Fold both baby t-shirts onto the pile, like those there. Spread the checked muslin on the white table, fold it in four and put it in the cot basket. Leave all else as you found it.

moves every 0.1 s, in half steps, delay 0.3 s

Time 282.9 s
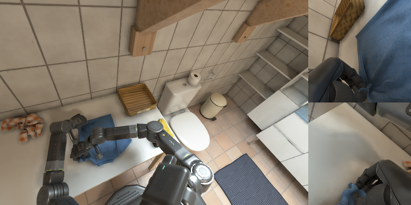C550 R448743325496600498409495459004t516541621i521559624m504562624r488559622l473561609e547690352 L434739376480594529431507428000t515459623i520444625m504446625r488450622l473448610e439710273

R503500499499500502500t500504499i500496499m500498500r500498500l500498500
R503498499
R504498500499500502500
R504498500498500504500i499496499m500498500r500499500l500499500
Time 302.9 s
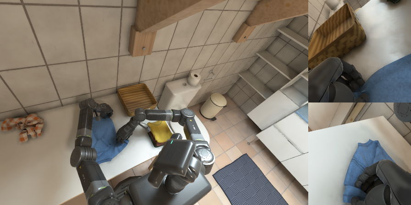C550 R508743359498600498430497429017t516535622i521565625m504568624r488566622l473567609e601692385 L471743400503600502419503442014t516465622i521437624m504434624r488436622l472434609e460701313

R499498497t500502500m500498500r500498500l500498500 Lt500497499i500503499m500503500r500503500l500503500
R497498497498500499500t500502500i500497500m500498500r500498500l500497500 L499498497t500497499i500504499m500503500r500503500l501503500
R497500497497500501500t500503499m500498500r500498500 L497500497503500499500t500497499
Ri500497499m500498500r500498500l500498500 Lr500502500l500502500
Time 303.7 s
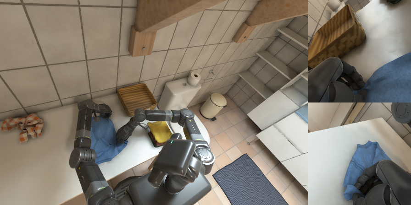C550 R507743358496600496430495429005t516541621i521560624m504562624r488561622l472562609e601693385 L470743400504600503419505442003t516459621i521442624m504440624r488441622l473439609e459702312

R497498497499500502500i500498500m500499500 Lt500497499m500502500r500502500l500502500
R497498497497500501500t500503499i500497499r500498500l500499500 L498500495501500498500t500497499i500504499m500502500
R499500497497500501500m500499500l500499500
R500500496m500499500l500499500 L498500495501500498500t500497499r500501500
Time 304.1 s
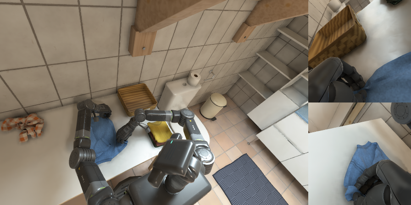C550 R507743358495600496430494429003t516542621i521559624m504560624r488559622l472561609e601693385 L469743400505600504419507442002t516458622i521442624m504441624r488443622l472441609e459702311

R500498496499500502500 Lt500496499m500502500l500501500
R501498498 L499500497
Li499504499r500501500
hold
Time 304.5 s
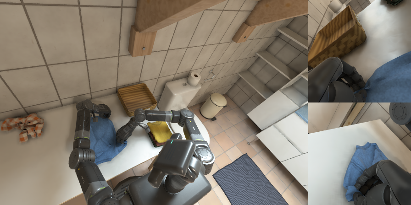C550 R507743358495600494430492429001t515543621i521558624m504559624r488557622l472559609e601694384 L469743399507600504419508442001t516458622i521442624m504442624r488444622l472442609e459702311

Rm500499500 Lt500495499i499505499l501501500
Rr500499500l500499500 Lm500502500r500501500
hold
Rt501503500i500497500 Lt500494498i500506498m500503499r500502500l500501500
Ll500502500
Lm500503499
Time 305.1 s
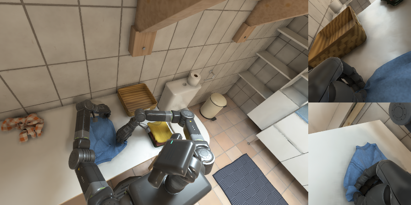C550 R507743358494600494430491429001t515543621i521558624m504559624r488556622l472558609e601694384 L469743399507600504419508442000t516458622i521442625m504443625r488447622l473444609e459702311

Rt501504499i499496499m500498500r500499500l500499500 L501500498l500501500
Ri499495499r500498500
R499494497l500498500 L501498498503500499500
R499488497501502498500t501505499m500498500e496486505 L499496497
R497482497503504497500t501506498i500495498 L499492497502500496500
R495478496503504497500r500499500l501499500 L499490497
R494476493503504497500i500494498m500498499r500498500 L501488498502502496500
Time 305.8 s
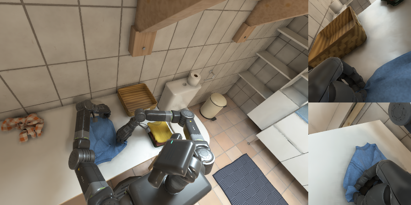C550 R507743358494600494430491429000t515542622i521558625m504557624r488555622l472557609e601694384 L469743399507600505419509442000t516458622i521442625m504443625r488448622l473446609e459702311

R492474492502504496500t501506498 L499488497
R490476492502506494500l500499500 L499488497503502497500i500506498
R486476492504506495500 L497488497
R484474491504508495500 L495488496502502494500
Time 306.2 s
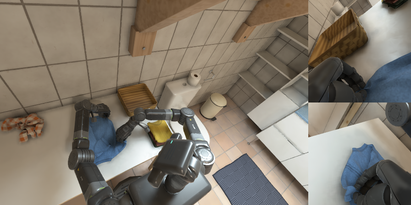C550 R506739357496600496428495431000t515543622i521558625m504556624r488553622l473555609e600690386 L468741399510599506419511443000t516458623i521443625m504444625r488448622l473446609e458702310

R481474488504510495500 L495488496502502494500
R476472485505512493500 L495488496505504493500
R469472481506512492500 L493486495505504493500
R465472481508514492500 L490486494506504492500
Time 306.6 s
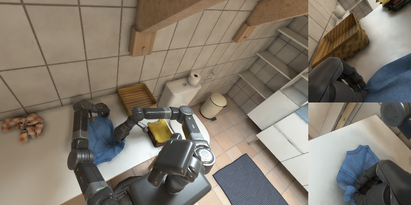C550 R503734356500600498424499435000t515543622i521558625m504556624r488552622l473555609e596687386 L468739399513599507418514444000t516458623i521443625m504444625r488448622l473446609e458702310

R461476479508514492500 L490488492506504492500
R461482479508514492500 L490490492506504492500
R463488480508514492500e447474493 L490492494505504493500
R465494479508516492500 L490494494506504492500
